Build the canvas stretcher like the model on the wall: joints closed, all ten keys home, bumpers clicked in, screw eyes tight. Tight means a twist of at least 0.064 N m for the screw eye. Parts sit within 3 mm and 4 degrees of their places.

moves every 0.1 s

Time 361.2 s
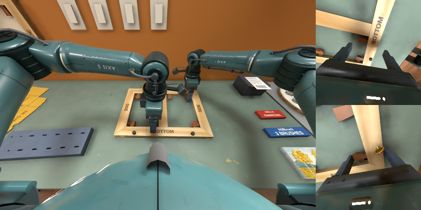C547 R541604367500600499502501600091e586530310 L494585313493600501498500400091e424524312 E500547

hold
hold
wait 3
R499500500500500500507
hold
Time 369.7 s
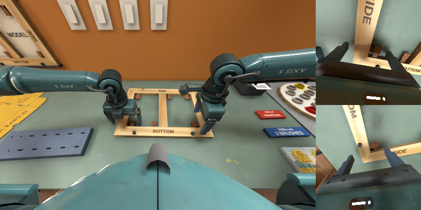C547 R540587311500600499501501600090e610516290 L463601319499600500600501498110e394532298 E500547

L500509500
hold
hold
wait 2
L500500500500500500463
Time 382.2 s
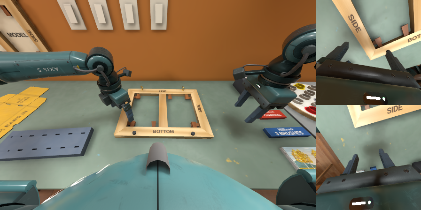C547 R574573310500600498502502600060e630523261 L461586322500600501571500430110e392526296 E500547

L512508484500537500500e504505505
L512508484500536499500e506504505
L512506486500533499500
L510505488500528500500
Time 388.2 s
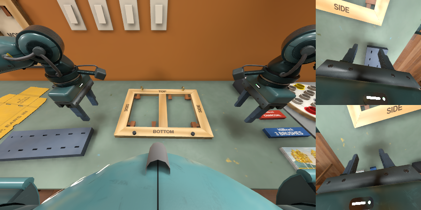C547 R574573311500600498502502600060e630523261 L439573313498600500499500400060e375526276 E500547

done
